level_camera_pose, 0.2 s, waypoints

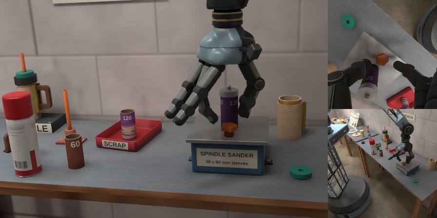R 118 284 857, 0 100 0, -93 0 -36, 49, tips 0 -37 176, 30 123 158, 0 35 178, -30 118 163. Base. Camera 424, -2 30 95, 100 6 0
R530571464500600500407500464049t500500500i500500500m500500500r500500500 B500500500

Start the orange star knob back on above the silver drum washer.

R530572464500600500407500464047t500501500i500502498m500499500r500507493
